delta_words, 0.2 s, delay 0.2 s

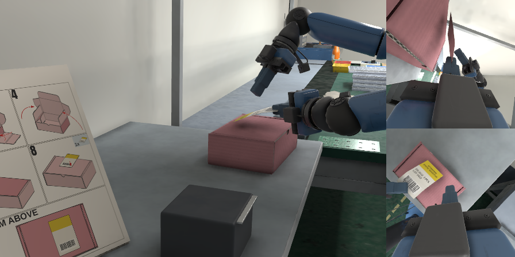R 173 210 1230, -52 80 -31, -51 0 86, 0. L 211 232 1097, -41 13 90, -16 -98 7, 0. Base. Camera 358, 0 25 97, 100 -2 0

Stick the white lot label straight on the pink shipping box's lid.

R left 27 down 11 near 48 tipaway 0 open 2 L right 2 down 31 tipaway 0 close 1
